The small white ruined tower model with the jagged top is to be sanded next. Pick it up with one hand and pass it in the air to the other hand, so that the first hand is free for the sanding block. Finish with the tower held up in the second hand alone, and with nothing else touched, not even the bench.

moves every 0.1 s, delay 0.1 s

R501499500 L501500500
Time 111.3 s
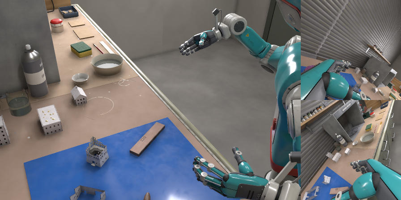C535 R531604466441517421433544560063t510492581i514569582m503570583r492570580l481569568e607623482 L529596342461500592592505539063t510508581i514431582m503430583r492430580l481431568e585641335

L496502502499499499500
L488506505498496498500
R501500499 L477510506496494496500
L466512506494493494500
L458514505494491493500
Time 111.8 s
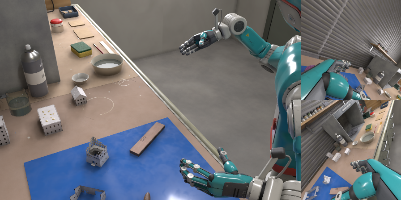C535 R531603466441517421433544560063t510492581i514569582m503570583r492570580l481569568e607623482 L521599344455506589590502544063t510508581i514431582m503430583r492430580l481431568e584641335

L453515503493490493500
L451515504493490492500
L451515506493489492500
L453516511492488492500
L455517518491488491500
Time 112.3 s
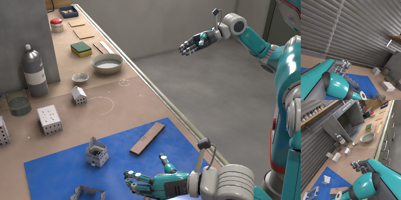C535 R531604466441517421433544560063t510492581i514569582m503570583r492570580l481569568e607623482 L495608347442523578580497560063t510508581i514431582m503430583r492430580l481431568e571637330

L461518527491488490500
L470519535491487490500e464501526
L480520543491487490500e468505535
L489519549491488491500e473505539
L495519550491489492500
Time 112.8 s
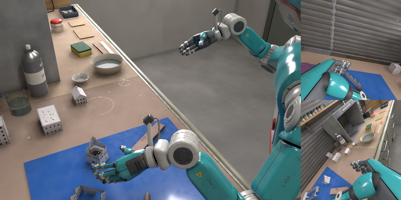C535 R531604466441517421433544560063t510492581i514569582m503570583r492570580l481569568e607623482 L478619364433546559564495577063t510508581i514431582m503430583r492430580l481431568e553636340

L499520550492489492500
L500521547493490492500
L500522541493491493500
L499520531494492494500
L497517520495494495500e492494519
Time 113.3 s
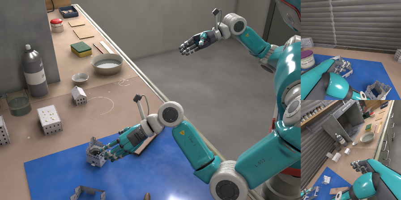C535 R531604466441517421433544560063t510492581i514569582m503570583r492570580l481569568e607623482 L477630387432561540550498587063t510508581i514431582m503430583r492430580l481431568e546637361

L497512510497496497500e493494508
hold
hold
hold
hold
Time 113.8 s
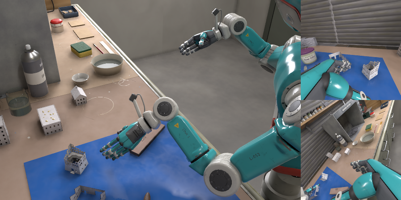C535 R531604466441517421433544560063t510492581i514569582m503570583r492570580l481569568e607623482 L476635393432566533544500590063t510508581i514431582m503430583r492430580l481431568e544636366

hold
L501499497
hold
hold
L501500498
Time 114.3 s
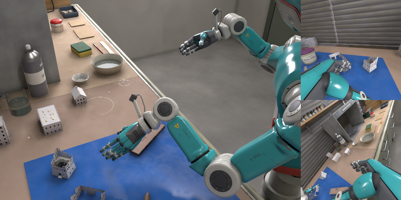C535 R531604466441517421433544560063t510492581i514569582m503570583r492570580l481569568e607623482 L476635392433566533544500590063t510508581i514431582m503430583r492430580l481431568e544636366

hold
L499499498
L492499496500498500500
L483500494501496501500
L473500491501495502500
L467500489501494502500e481479505
L464499488501493503500e478473505
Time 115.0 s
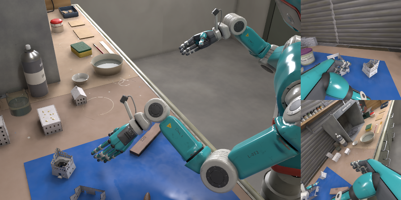C535 R531604466441517421433544560063t510492581i514569582m503570583r492570580l481569568e607623482 L468635390430565530540500592063t510508581i514431582m503430583r492430580l481431568e541633368

L466499488501493503500
L474499490501494502500
L483500493501496501500
L492499495
hold
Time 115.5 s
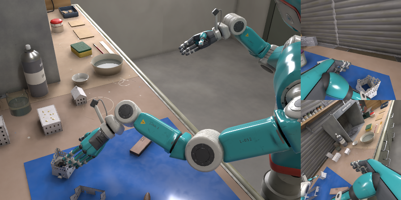C535 R531604466441517421433544560063t510492581i514569582m503570583r492570580l481569568e607623482 L452635385425562523530500596063t510508581i514431582m503430583r492430580l481431568e532620372

hold
L502500499
hold
L502499499
R502499499 L502498498
Re496501503 Le498502501
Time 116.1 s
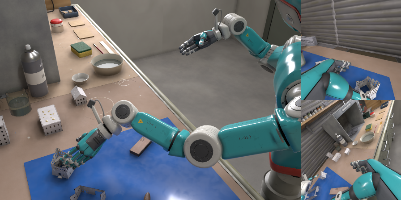C535 R531604466441517421433544560063t510492581i514569582m503570583r492570580l481569568e607623482 L451635385425562523529500596063t510508581i514431582m503430583r492430580l481431568e532619372

Re495503505 Le497506500
R501499499e493504506 Le496509500
R501498499e492504507 Le496511501
Re492505508 L502498498e496512501
Re492505508 Le495513501
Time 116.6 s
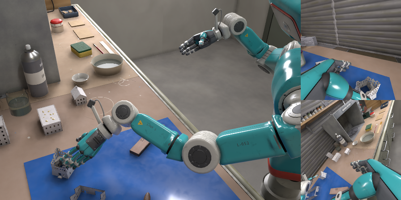C535 R531603466441517421433544560063t510492581i514569582m503570583r492570580l481569568e605625484 L451635385425562523529500596063t510508581i514431582m503430583r492430580l481431568e531624372

Re492505508 Le494513501
Re492505508 Le494513502
Re492505507 Le494512502
Re492505506 L502499499e494511502
Re492505505 Le495509502
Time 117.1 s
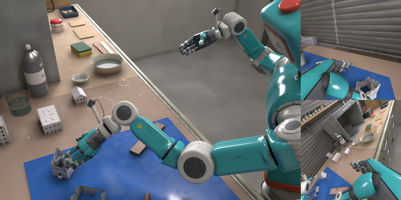C535 R531603466441517421433544560063t510492581i514569582m503570583r492570580l481569568e602628488 L451635385425562523529500596063t510508581i514431582m503430583r492430580l481431568e528632372

R502500498e493505503 L502500499e495508503
Re493505503 Le496506503
Re494504502 Le497505502
R501500499 L501500498
hold
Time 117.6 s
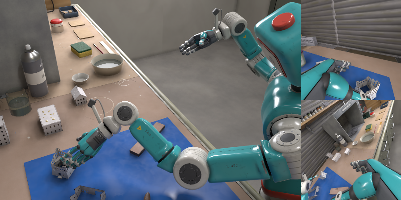C535 R532603466441517421433544560063t510492581i514569582m503570583r492570580l481569568e599630490 L452635385425562523529500596063t510508581i514431582m503430583r492430580l481431568e526637372

hold
hold
L499510500
L495520501t500497501i500503501m500504500r500504500l500502501
L493527501t500494501m500502500
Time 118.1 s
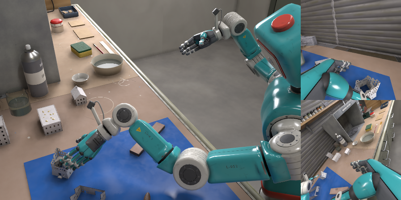C535 R531603466441517421433544560063t510492581i514569582m503570583r492570580l481569568e599630490 L451637386425562523529500596063t510508581i514431582m503430583r492430580l481431568e526637372

L492528501t500497501m500503500l500502501
L493524502500500501500t500495501i500502501
L494518502t500498500i500503500m500505500r500505500l500501501
L495512501t500490500i500510500m500512500r500512500l500507503
L497508500t500491499i500509499m500512500r500512500
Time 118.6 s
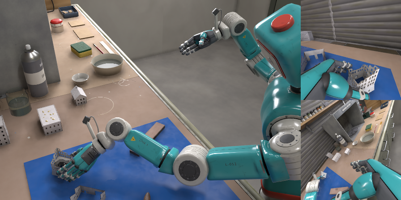C535 R531603466441517421433544560063t510492581i514569582m503570583r492570580l481569568e599630490 L446649387424561523529500596057t510501583i514435584m503434583r492435580l481434569e526637375

Lt500491499m500511500r500507500l500509502
L502500498t500498499i500506499m500505500r500505500l500508501
L502499498t500496500m500503500
Lt499500500i500505500m500500499r500505500l500505500
Li500505500r500503500l500505500
